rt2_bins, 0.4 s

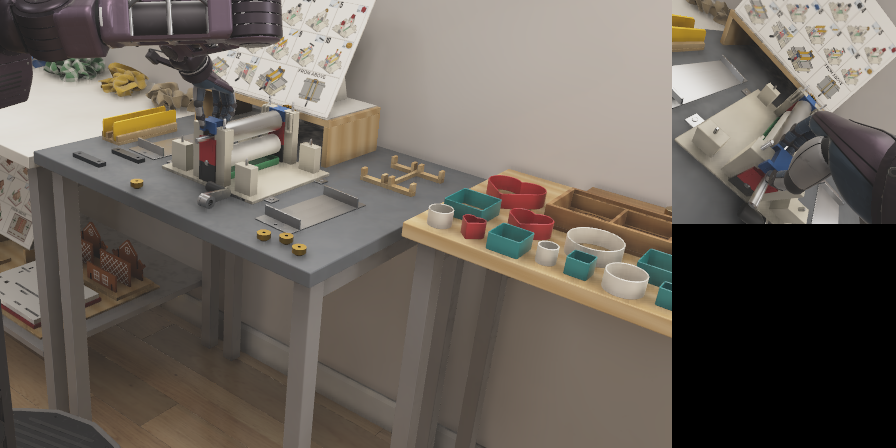R 425 -241 956, 0 -1 -100, 98 -21 1, 26, tips 13 19 105, 18 57 106, 3 57 105, -11 56 102, -23 53 92. Base. Camera -897 -998 1415, 86 30 -40, 37 -93 8

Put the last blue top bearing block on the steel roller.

0 128 128 128 128 128 128 119 128 121 128 128 136 128 128 137 128 128 135 128 128 139 128 128 128 128
